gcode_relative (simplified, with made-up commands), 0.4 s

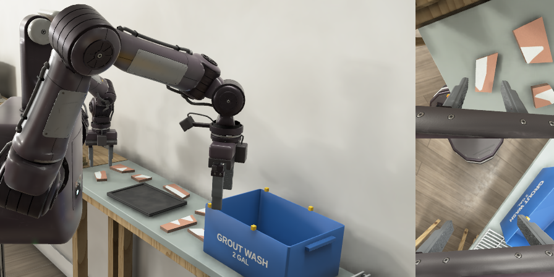R 450 -104 271, 0 0 -100, 31 95 0, 110. L 120 717 57, 0 0 -100, 98 19 0, 55. Base. Camera 290 -1174 695, 11 96 -27, 99 -10 5

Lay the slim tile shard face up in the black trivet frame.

T2 G91 G1 X-0.1 Y-1.2 Z-2.5
